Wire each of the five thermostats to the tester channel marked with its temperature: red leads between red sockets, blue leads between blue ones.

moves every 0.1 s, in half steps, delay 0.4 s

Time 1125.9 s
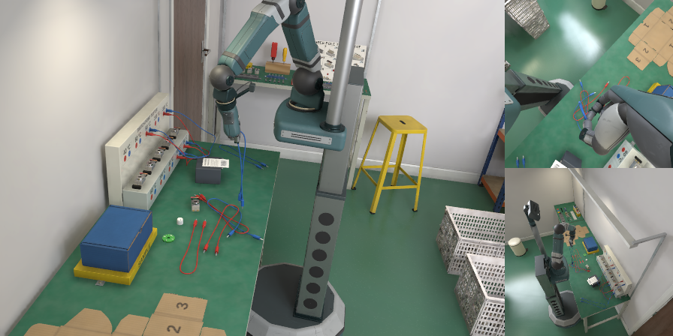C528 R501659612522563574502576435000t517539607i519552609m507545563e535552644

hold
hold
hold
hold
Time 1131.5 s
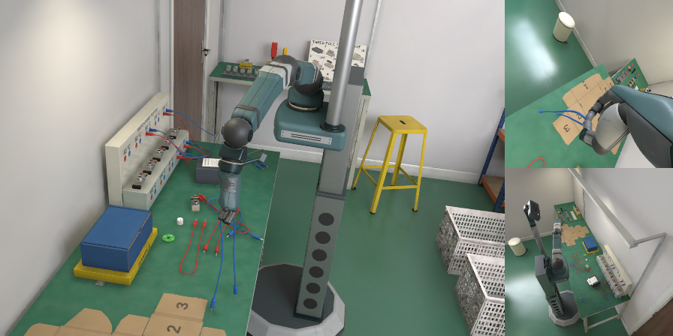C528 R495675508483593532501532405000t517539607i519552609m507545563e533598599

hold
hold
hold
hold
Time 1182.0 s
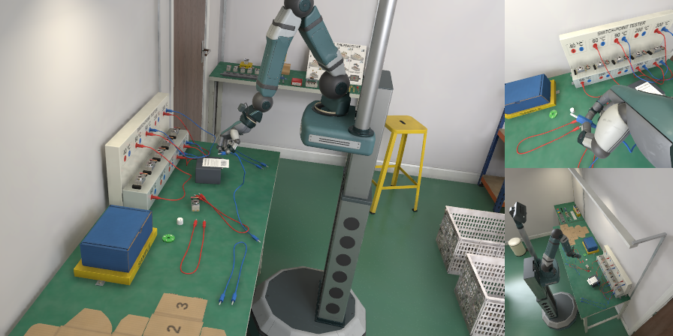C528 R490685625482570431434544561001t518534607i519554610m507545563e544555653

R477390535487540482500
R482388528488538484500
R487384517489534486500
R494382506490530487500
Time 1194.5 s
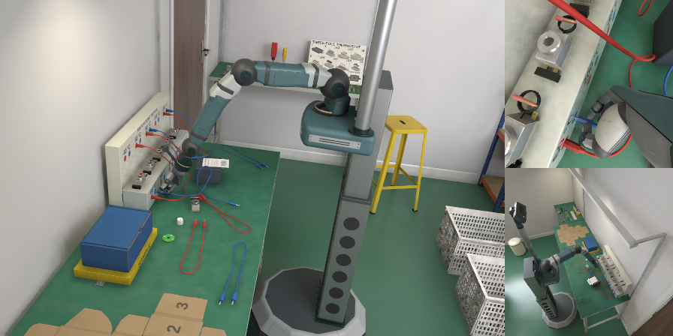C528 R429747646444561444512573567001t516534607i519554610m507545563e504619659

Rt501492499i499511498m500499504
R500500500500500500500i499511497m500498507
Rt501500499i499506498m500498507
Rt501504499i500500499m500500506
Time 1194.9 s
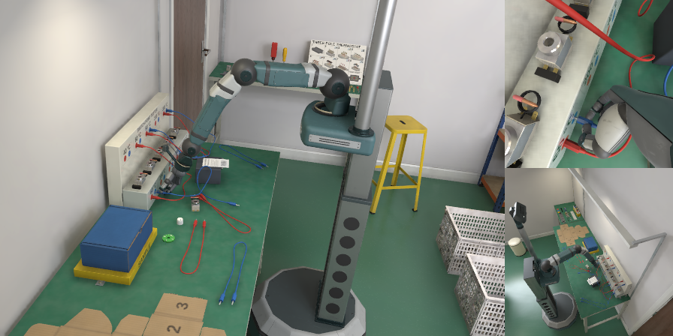C528 R429746646444561444512573567004t516532608i518556611m507545563e504619659

R511502495502496499500t501505500m500500505
R526504489502492496500
R526504489502492496500i500499500
hold
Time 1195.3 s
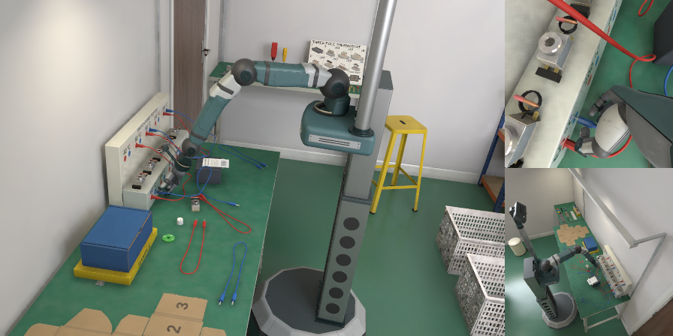C528 R429746646443561444512573567013t517526607i517566608m507543569e504619659

hold
hold
hold
Rm499501501
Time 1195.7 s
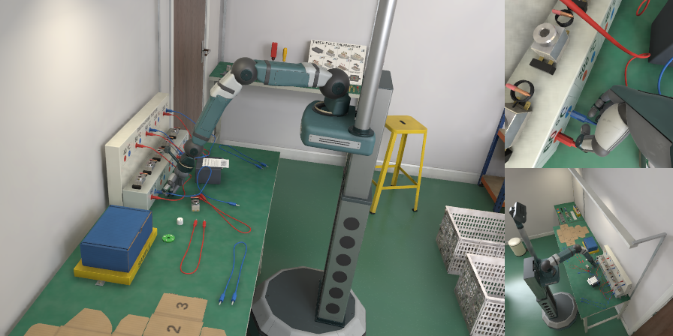C528 R433747644447562443510572569008t517530607i518564608m507543573e504618658

Rt500504500i501495500
R499498498
Rt500504500i500495500
Ri500495500
Rt500502500i500495500
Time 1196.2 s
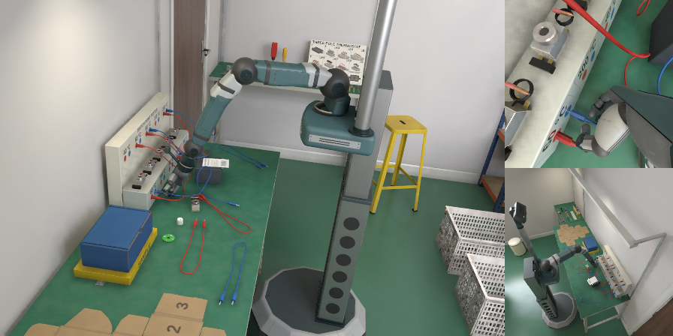C528 R433747644447563443510572569008t517531607i518564608m506543574e504618658

Ri501495500
Rt500502500i501495500
Rt500503499i500499499
R497500499t500502498i500497498m500500499
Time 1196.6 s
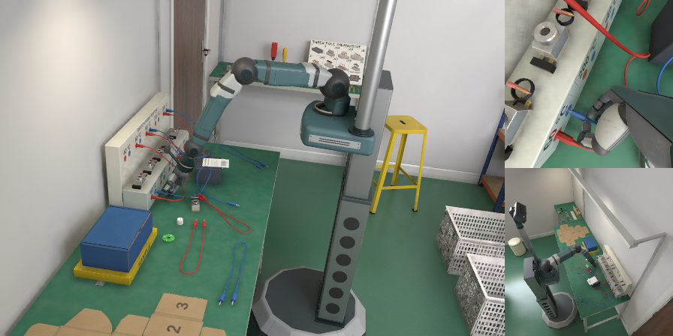C528 R433747644447562443510572569001t517535607i518558608m506544574e504618658

R488498500t501506496i501492495m501500497
R479498501t501510494i502488494
R471496502t502511494i503488493m500500497
R466494502t502512493i502487492m500500497
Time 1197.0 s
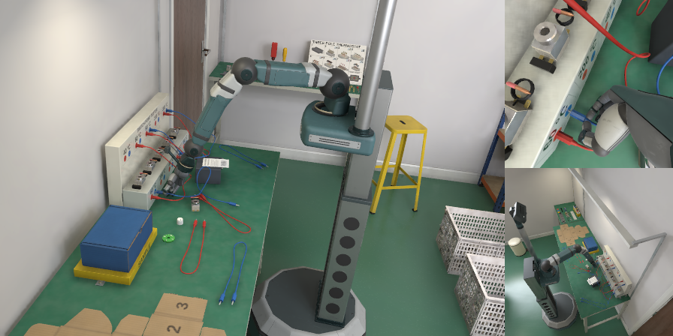C528 R433747644447562443510572569000t517536607i519555609m506544574e504618658

R468492501t503514492i503486491m500500497
R477494500499500503500t503515491i503485490m500500497
Ri503484490m500500497
R478494499m500500497
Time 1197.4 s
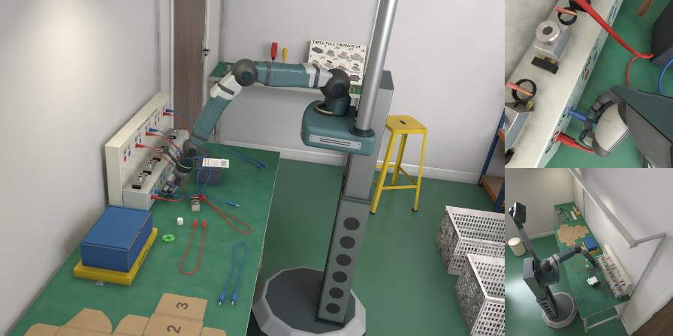C528 R431747644447563443511572569000t517538605i519553607m506544571e504619658

R483494499m500500497
R489496497
R494496499t503516491m500500497
R499496498
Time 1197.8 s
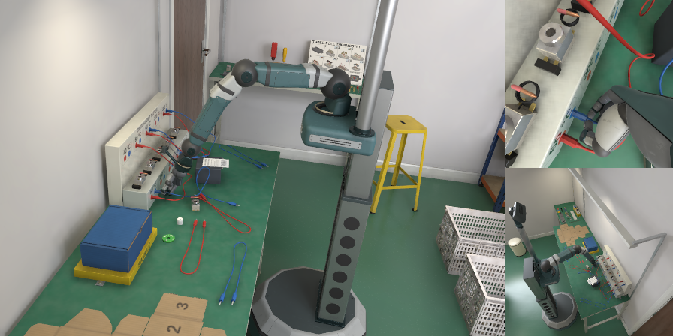C528 R430747644447563443511572569000t516538605i519553607m507544567e504620658

hold
hold
Rt503516490i504484489m500501500
Rt503513492i503488491m500501501
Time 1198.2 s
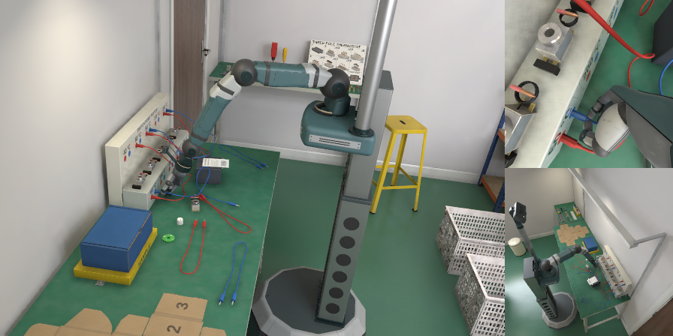C528 R430747644447562443511572569000t517538606i519553607m507544564e504619658

Rt501502497i500499497m500500503
Rt500492501i499511500m500500506
Rt500489503i498514501m500499509
Rt500488504i498514501
Rt500494501i499507501m499500506
Rt500498499i500501500
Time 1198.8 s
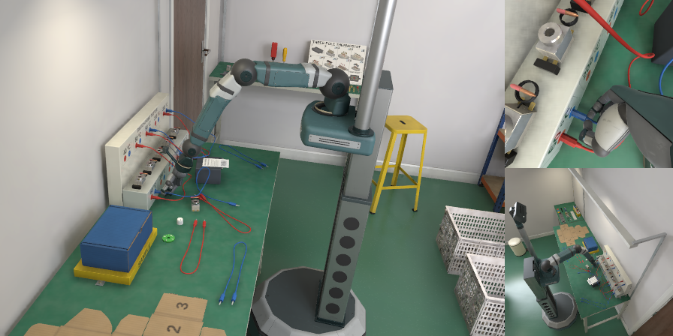C528 R431747644447562443510572569000t517538605i519554607m507544565e504619658

hold
R503500501t500501499m500500502
R507500500
hold
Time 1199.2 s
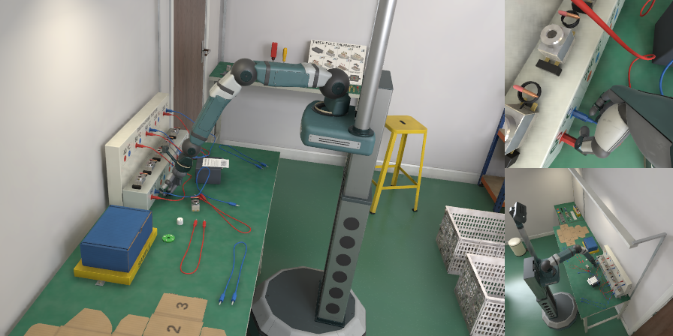C528 R430747644447562443510572569014t517527608i517568608m506544573e504619658

R504502500
R502502499
hold
hold
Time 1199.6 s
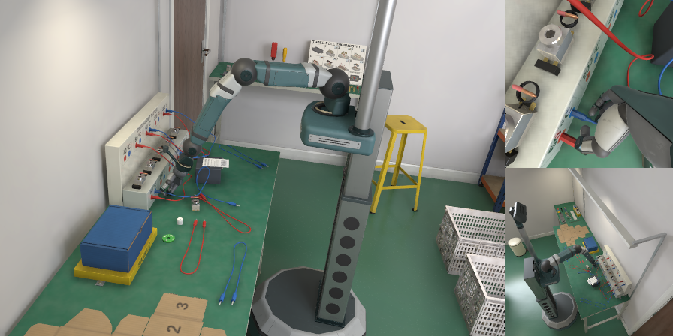C528 R431747644447562443510572569013t517527606i517567608m506543575e504619658

hold
R511488510i500499500m500500499
R520474518500502500500t500504498i500495498m500500498
R525456517t500502499i500497499m500500499
R527444509500500500500t500506498i501494498m500500497
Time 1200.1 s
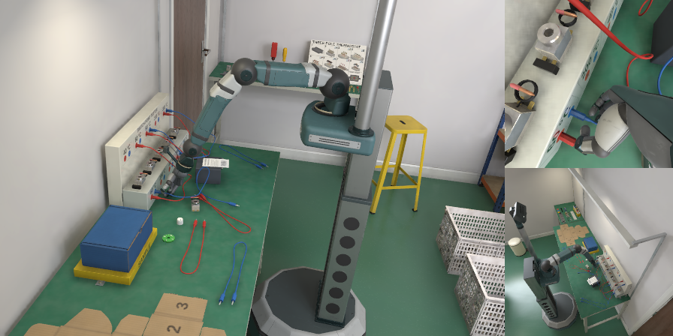C528 R431747644447562443510572569013t517528606i517567608m506543575e504619658

R528430504507486503500t500498501i500502501m500500501
R531422500513470506500
R528418499521452511500
R526420500527438514500
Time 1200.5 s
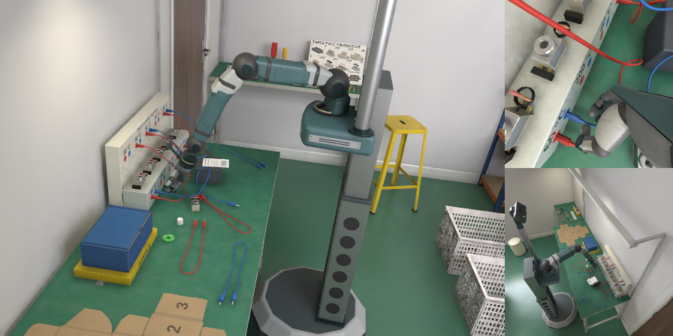C528 R435742646446562443511572569009t517530605i518564607m506543573e504612659

R523424500531430516500
R525430499534430517500
R535444500537430517500
R542458500538430516500
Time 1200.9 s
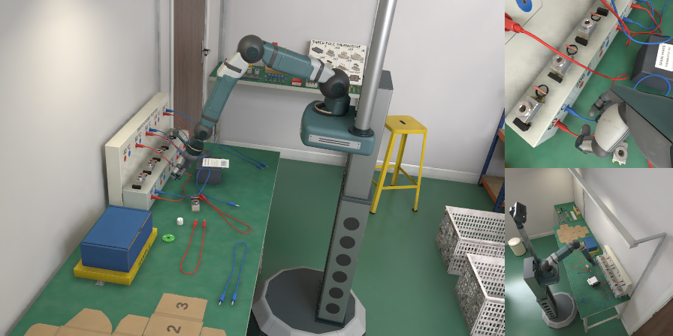C528 R441727647455565439494566575011t517529606i518566608m506543574e509596660

R549474500538432516500
R553488498540432515500
R557502497541432517500
R556510496543434516500
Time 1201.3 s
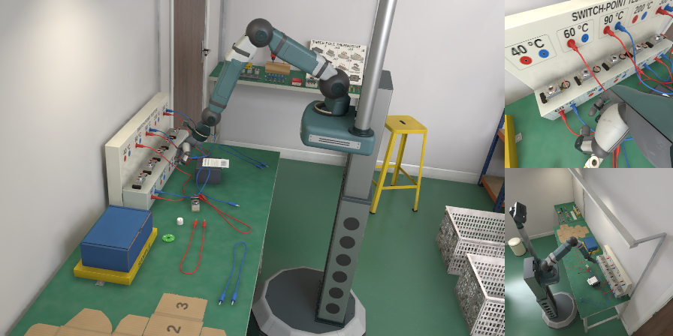C528 R447713647477576439450545574012t517528606i518566608m506543574e515583662

R553516495544436518500
R551522494544436518500
R551530494547436518500
R549534496547436518500
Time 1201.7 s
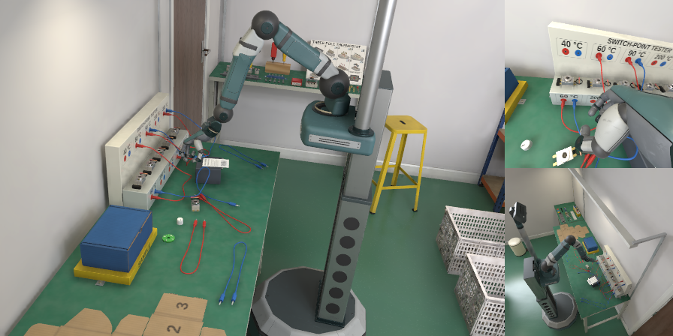C528 R459711648493590456415518550012t517528606i518566608m506543574e519577662

R549538496548438517500
R549540496548438517500
R552544496549440519500
R553548498549442522500
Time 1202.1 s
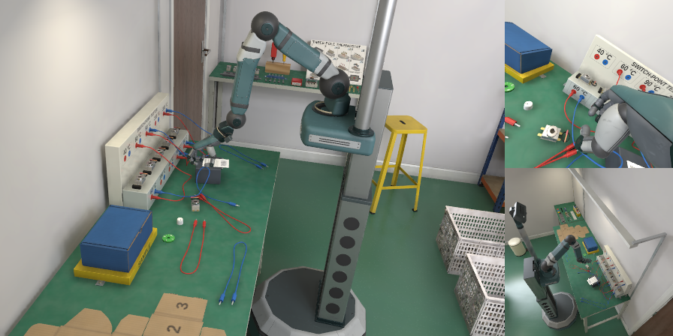C528 R469715649495599484400497509012t517528606i518566608m506543574e518578660

R556550499549444522500
R556550499548446520500
R551552499545452519500
R543556501538458516500
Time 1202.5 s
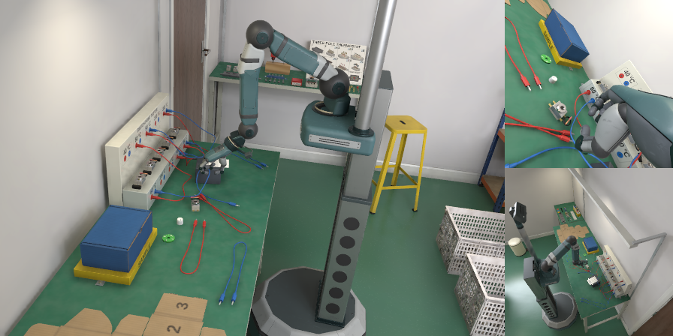C528 R479723650483598514408489463012t517528606i518566608m506543574e514586657

R526562500523474511500
R512562500510488505500
R503540501
hold
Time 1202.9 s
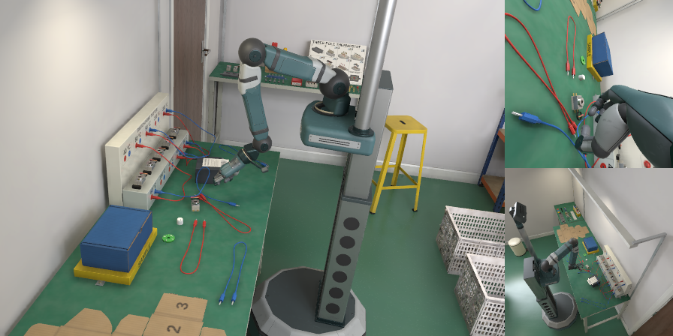C528 R489733650460585534430495429012t517528606i518566608m506543574e508601651

hold
hold
hold
hold
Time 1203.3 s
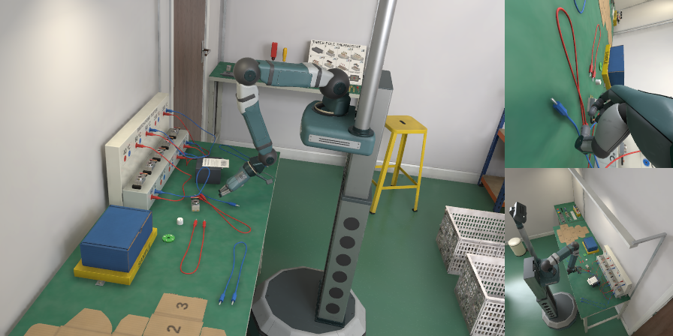C528 R492744650451579538439500421012t517528606i518566608m506543574e506616649

R499500498
hold
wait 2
R512514497500498500500
R524528492500496500500
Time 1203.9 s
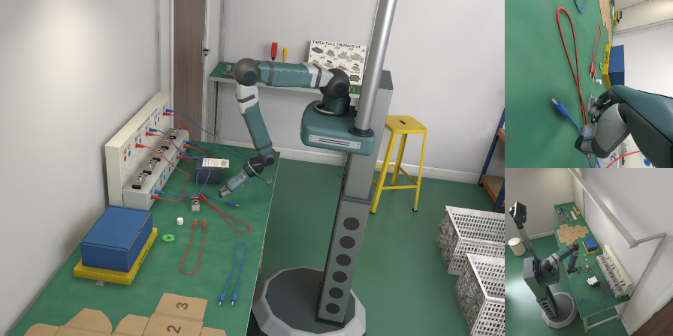C528 R492744650451579538439500421012t517528606i518566608m506543574e506616649

R529538489500494500500
R527538490500494500500
R519534493
R510530496
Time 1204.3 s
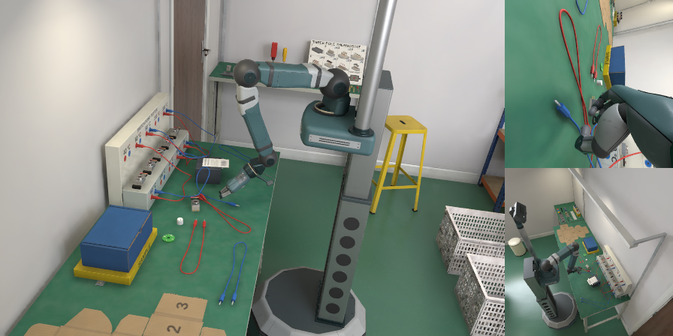C528 R493746650451579537440500420012t517528606i518566608m506543574e506617649

R503518498
hold
hold
Rt500505500i500496500
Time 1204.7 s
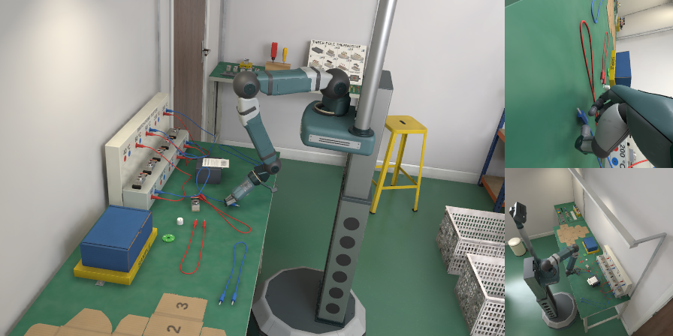C528 R498753648450579536442500418012t517528606i518566608m506543574e506627646

hold
R501502502i500496500
Ri501495500
hold
Rt501501500i501496500
